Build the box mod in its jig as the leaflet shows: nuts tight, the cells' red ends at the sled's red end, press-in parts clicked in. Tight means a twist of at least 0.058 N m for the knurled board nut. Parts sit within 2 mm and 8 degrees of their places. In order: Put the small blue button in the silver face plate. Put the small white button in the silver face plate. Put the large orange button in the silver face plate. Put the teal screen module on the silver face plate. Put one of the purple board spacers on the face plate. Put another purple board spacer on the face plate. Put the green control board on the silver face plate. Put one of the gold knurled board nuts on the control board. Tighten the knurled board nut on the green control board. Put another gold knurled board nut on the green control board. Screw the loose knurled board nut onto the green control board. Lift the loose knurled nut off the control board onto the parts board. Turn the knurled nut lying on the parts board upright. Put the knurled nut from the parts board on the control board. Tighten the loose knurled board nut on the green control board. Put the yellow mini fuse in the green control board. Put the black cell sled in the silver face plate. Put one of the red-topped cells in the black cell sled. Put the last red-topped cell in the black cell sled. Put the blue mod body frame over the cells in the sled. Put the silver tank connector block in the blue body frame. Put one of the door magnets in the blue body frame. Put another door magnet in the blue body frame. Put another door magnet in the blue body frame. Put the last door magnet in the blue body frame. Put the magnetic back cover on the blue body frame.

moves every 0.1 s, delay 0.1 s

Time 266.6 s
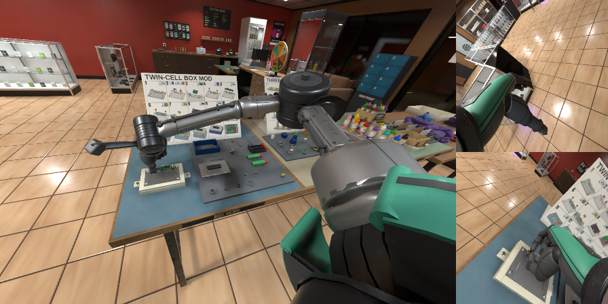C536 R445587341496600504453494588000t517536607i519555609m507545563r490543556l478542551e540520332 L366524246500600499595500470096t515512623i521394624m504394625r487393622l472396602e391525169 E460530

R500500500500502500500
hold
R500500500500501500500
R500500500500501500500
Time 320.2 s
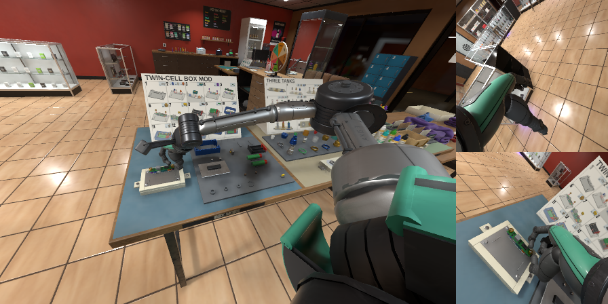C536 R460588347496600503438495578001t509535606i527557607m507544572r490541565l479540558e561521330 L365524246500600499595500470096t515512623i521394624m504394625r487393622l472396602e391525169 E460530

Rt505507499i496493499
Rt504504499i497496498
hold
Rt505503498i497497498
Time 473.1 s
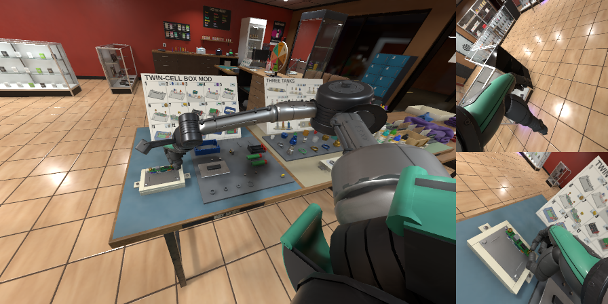C536 R460588347496600504438494578000t517537606i519556608m506544572r490541565l478540558e561521330 L365524246500600499595500470096t515512623i521394624m504394625r487393622l472396602e391525169 E460530

Rt501496499
Rt496498500i503503500
Rt492500500i507499500
Rt490502500i509496500
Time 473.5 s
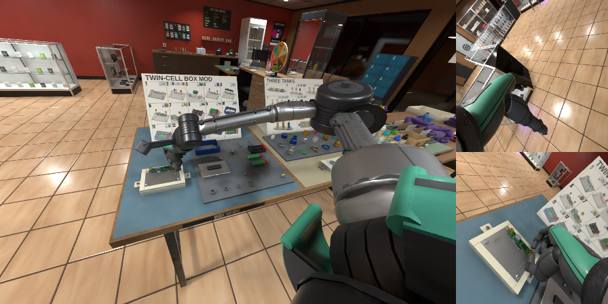C536 R460588347496600503438495578004t516534605i520560608m506544572r490541565l478540558e562521330 L366524246500600499595500470096t515512623i521394624m504394625r487393622l472396602e391525169 E460530

Rt493503500i506495500
Rt497504500i501495500
Rt502506500i497494499
Rt505506499i496494498
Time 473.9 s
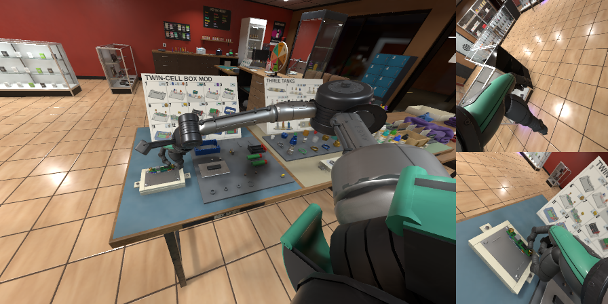C536 R460588347496600503438495578000t508538605i526554607m506544572r490541565l478540558e561521330 L365524246500600499595500470096t515512623i521394624m504394625r487393622l472396602e391525169 E460530

Rt505504499
hold
Rt505502499i497497498
Rt505502498i496497498
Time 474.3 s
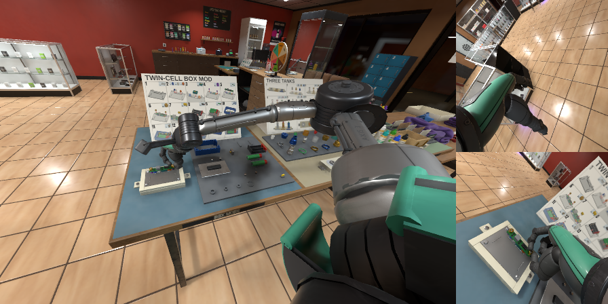C536 R460588347496600504438494578000t510539606i525553608m506544572r490541565l478540558e561521330 L366524246500600499595500470096t515512623i521394624m504394625r487393622l472396602e391525169 E460530

Rt506502498
Rt506503498i496497498
Rt506504498
hold
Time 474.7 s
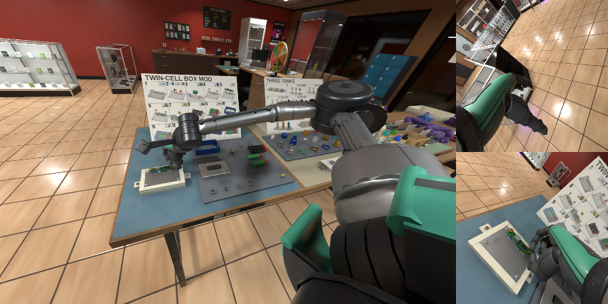C536 R460588347496600503438494578000t515537606i520555608m506544572r490541565l478540558e562521330 L366524246500600499595500470096t515512623i521394624m504394625r487393622l472396602e391525169 E460530

Rt505504498
Rt503499500i499501500
Rt503498499i499504500
Rt502497499i499505500
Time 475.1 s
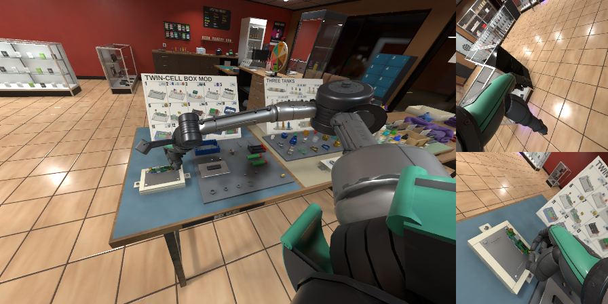C536 R460588347496600503438495578000t518536606i519557608m506544572r490541565l478540558e562521330 L365524246500600499595500470096t515512623i521394624m504394625r487393622l472396602e391525169 E460530

Rt498498500i501504500
Rt493499500i505501500
Rt490501500i509497500
Rt491503500i508496500
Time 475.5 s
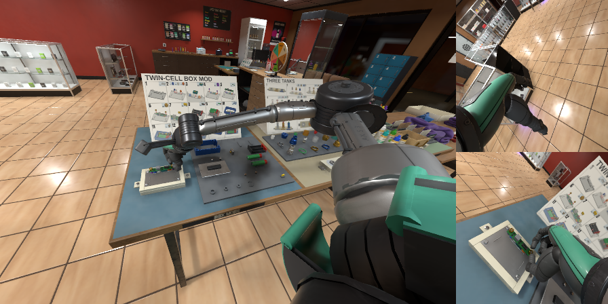C536 R460588347496600503438495578004t514534606i522560608m506544572r490541565l478540558e562521330 L366524246500600499595500470096t515512623i521394624m504394625r487393622l472396602e391525169 E460530

Rt495504500i503495499
Rt501505500i499494499
Rt505506499i496492498
Rt506505499i496494498
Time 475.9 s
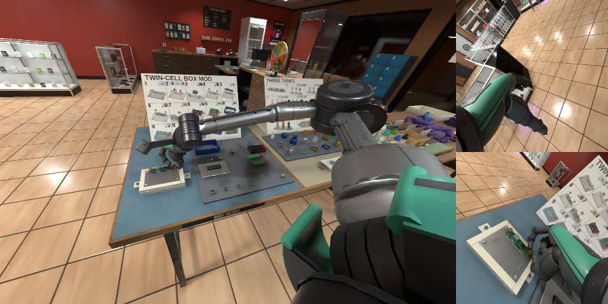C536 R460588347496600503438495578000t510540605i526553608m506544572r490541565l478540558e561521330 L365524246500600499595500470096t515512623i521394624m504394625r487393622l472396602e391525169 E460530

Rt504503499
Rt504502499i497497498
Rt505501499i497497498
Ri496497497
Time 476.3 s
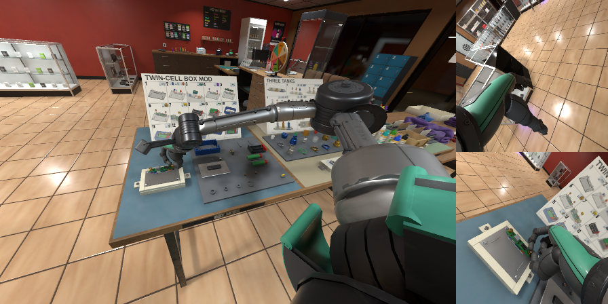C536 R460588347496600504438494578000t511540606i525554608m506544572r490541565l478540558e561521330 L366524246500600499595500470096t515512623i521394624m504394625r487393622l472396602e391525169 E460530

Rt506502498
Rt506502498i497497497
Rt507503498i498496498
hold
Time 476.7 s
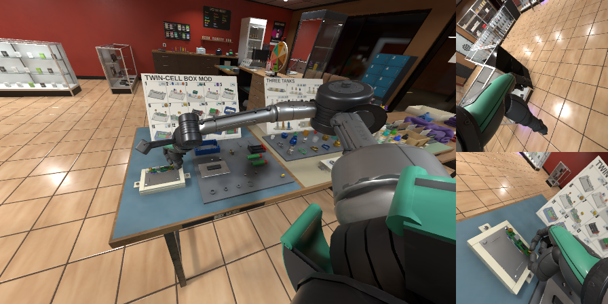C536 R460588347496600504438495578000t515537606i520556608m506544572r490541565l478540558e562521330 L366524246500600499595500470096t515512623i521394624m504394625r487393622l472396602e391525169 E460530

Rt504499500i499500500
Rt502498500i499503500
Rt502497500i499505500
Rt499497500i500504500
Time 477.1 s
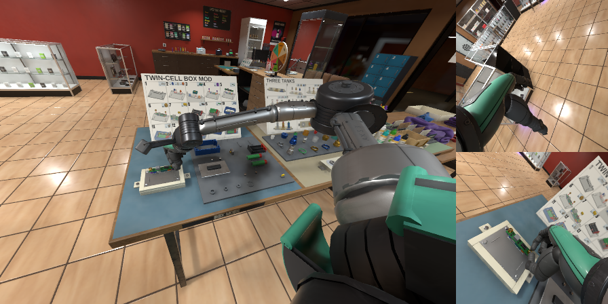C536 R460588347496600503438495578001t518535606i518558608m506544572r490541565l478540558e561521330 L365524246500600499595500470096t515512623i521394624m504394625r487393622l472396602e391525169 E460530

Rt495498500i504502500
Rt491500500i508498500
Rt490502500i508496500
Rt494503500i505495500
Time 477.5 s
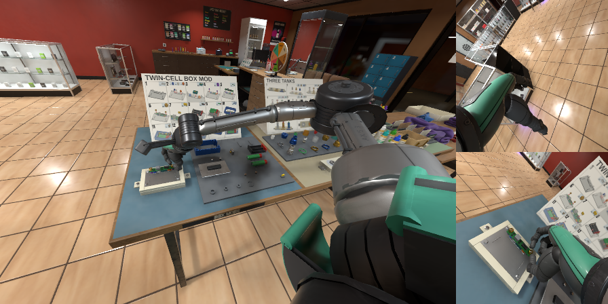C536 R460588347496600503438495578002t510534606i526558608m506544572r490541565l478540558e561521330 L366524246500600499595500470096t515512623i521394624m504394625r487393622l472396602e391525169 E460530

Rt499505499i500495499
Rt504506499i497493498
Rt505507498i495493497
Rt505503499
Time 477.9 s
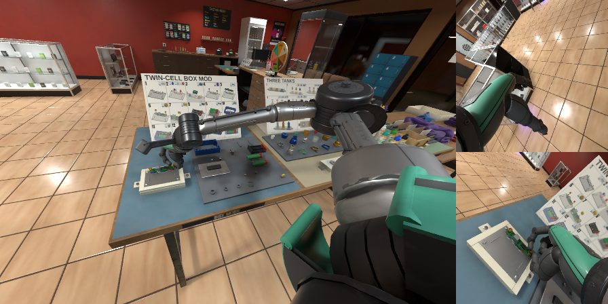C536 R460588347496600503438495578000t510540605i525553608m506544572r490541565l478540558e561521330 L365524246500600499595500470096t515512623i521394624m504394625r487393622l472396602e391525169 E460530

hold
Ri498496498
Rt505502499i497497498
Rt506502499
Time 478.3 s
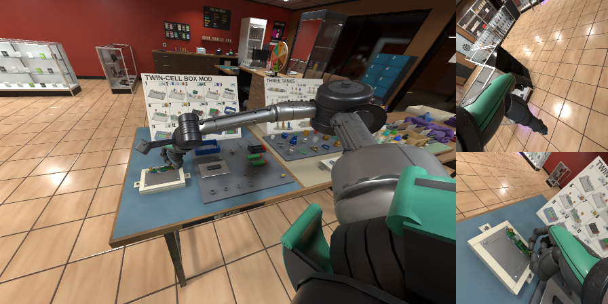C536 R460588347496600503438495578000t511539606i524554608m506544572r490541565l478540558e561521330 L366524246500600499595500470096t515512623i521394624m504394625r487393622l472396602e391525169 E460530

Rt506502498i496497497
Rt507503498
Rt506503498
Rt505504498i500496498
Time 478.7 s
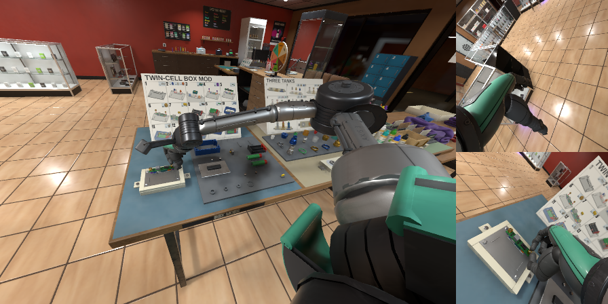C536 R460588347496600503438495578000t515537606i519556608m506544572r490541565l478540558e561521330 L366524246500600499595500470096t515512623i521394624m504394625r487393622l472396602e391525169 E460530

Rt502498500i499501500
Rt502497500i499504500
Rt501496500i499505500
Rt498498500i503503500
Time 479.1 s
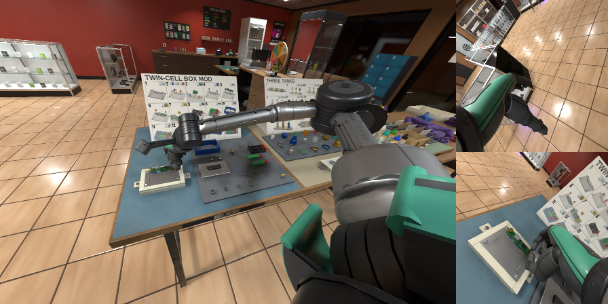C536 R460588347496600503438495578001t518535606i518558608m506544572r490541565l478540558e561521330 L365524246500600499595500470096t515512623i521394624m504394625r487393622l472396602e391525169 E460530

Rt493500500i507500500
Rt490502500i509497500
Rt491503500i506496500
Rt497504500i502495500
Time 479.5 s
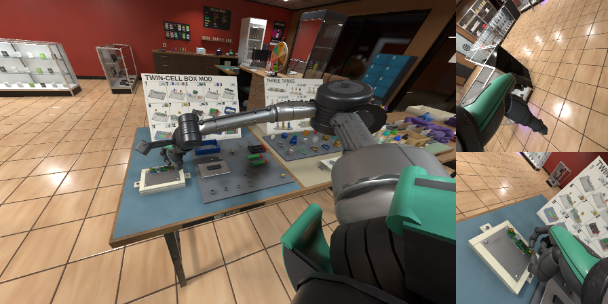C536 R460588347496600504438495578002t510535606i526558608m506544572r490541565l478540558e561521330 L366524246500600499595500470096t515512623i521394624m504394625r487393622l472396602e391525169 E460530

Rt502505499i498494498
Rt505506499i495492498
Rt505504499i496494498
hold
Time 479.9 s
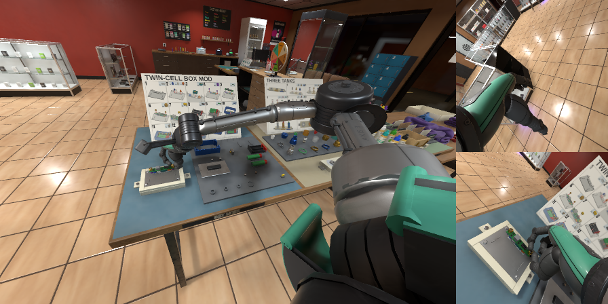C536 R460588347496600503438494578000t510540606i525553608m506544572r490541565l478540558e561521330 L365524246500600499595500470096t515512623i521394624m504394625r487393622l472396602e391525169 E460530

Rt504502499i497497498
Rt505502498
Rt506502498i497497497
Rt507502498i497497497
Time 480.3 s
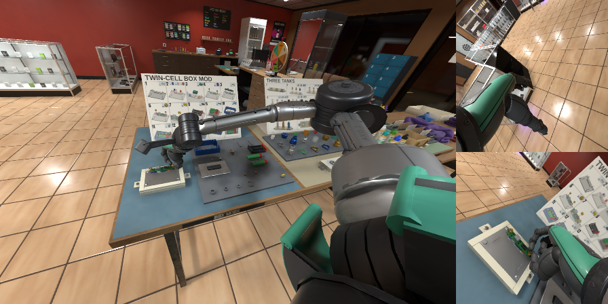C536 R460588347496600504438494578000t511539606i523554609m506544572r490541565l478540558e561521330 L366524246500600499595500470096t515512623i521394624m504394625r487393622l472396602e391525169 E460530

Ri497496497
Rt506503498
Ri499496498
Rt503499500i499500500
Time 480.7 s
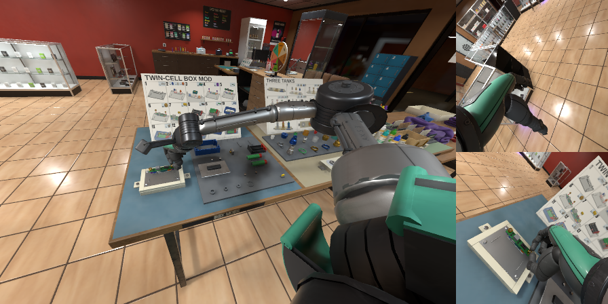C536 R460588347496600503438495578000t516537606i519556608m506544572r490541565l478540558e561521330 L365524246500600499595500470096t515512623i521394624m504394625r487393622l472396602e391525169 E460530

Rt503498499i499503500
Rt502497499i499505500
Rt499497500i501504500
Rt494499500i505501500
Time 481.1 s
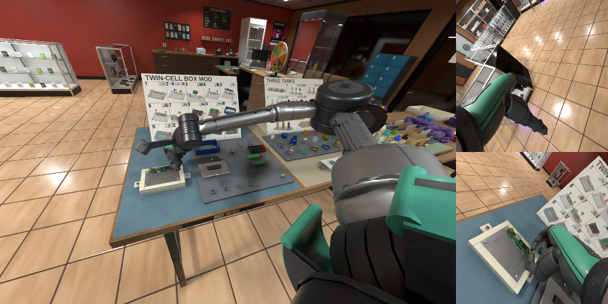C536 R460588347496600503438495578002t519535605i518559608m506544572r490541565l478540558e562521330 L365524246500600499595500470096t515512623i521394624m504394625r487393622l472396602e391525169 E460530

Rt490501501i508498500
Rt491502500i508496500
Rt495503500i504496500
Rt500505499i500495499
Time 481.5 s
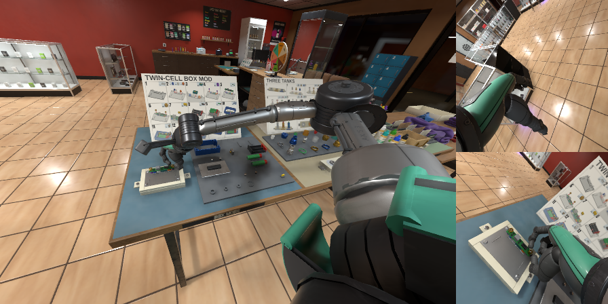C536 R460588347496600504438494578001t509535606i527558608m506544572r490541565l478540558e561521330 L366524246500600499595500470096t515512623i521394624m504394625r487393622l472396602e391525169 E460530

Rt504506499i496493498
Rt505506499i495493498
Rt504503499
Rt504502499
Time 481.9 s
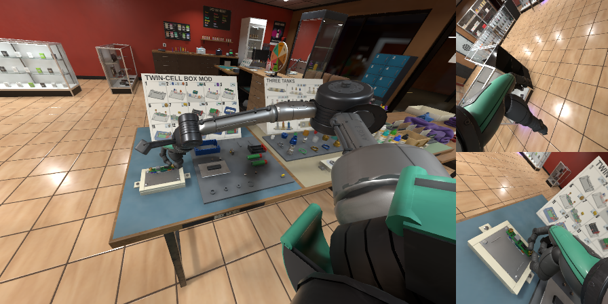C536 R460588347496600504438494578000t510540606i525554608m506544572r490541565l478540558e562521330 L365524246500600499595500470096t515512623i521394624m504394625r487393622l472396602e391525169 E460530

Rt505502499i498497498
Ri497497497
Rt506502498i497497497
Rt507502498i497497497
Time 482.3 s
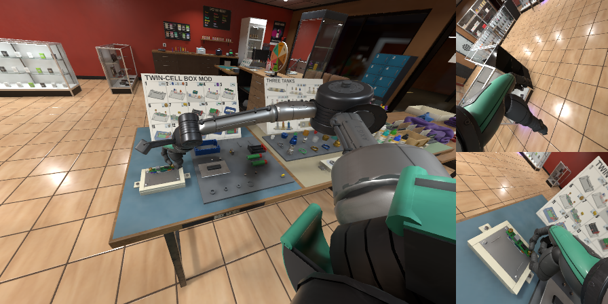C536 R460588347496600503438494578000t512539606i522555608m506544572r490541565l478540558e561521330 L366524246500600499595500470096t515512623i521394624m504394625r487393622l472396602e391525169 E460530

Ri498496497
Rt506503498i498496498
hold
Rt503498500i499502500
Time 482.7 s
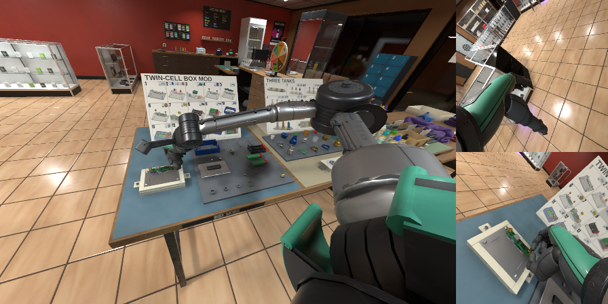C536 R460588347496600503438495578000t516537606i519556608m506544572r490541565l478540558e561521330 L366524246500600499595500470096t515512623i521394624m504394625r487393622l472396602e391525169 E460530

Rt502497500i499505500
Rt501496500i500505500
Rt496498500i503502500
Rt492500500i507499500
